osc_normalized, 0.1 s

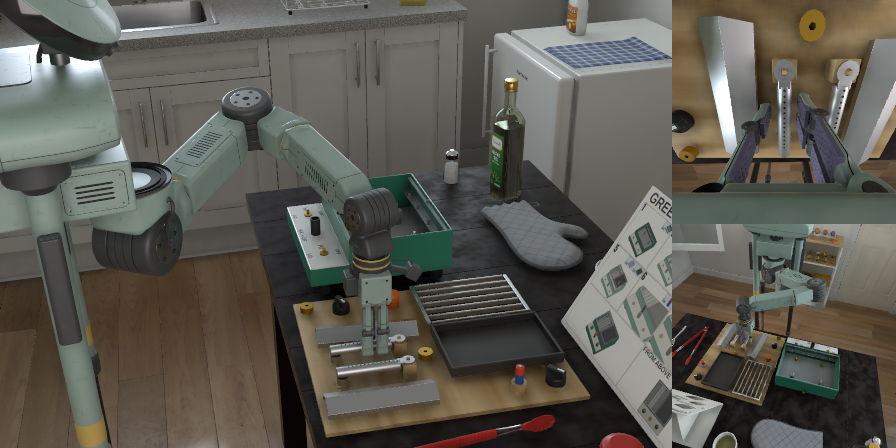R 591 -86 48, -1 0 -100, -15 -99 0, 32. Base. Camera 150 -1312 939, 27 85 -45, 95 -31 -4

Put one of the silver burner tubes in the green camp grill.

[0.003, 0.003, -0.005, 0.000, 0.000, 0.000, 0.46, 0.000, 0.000, 0.000]
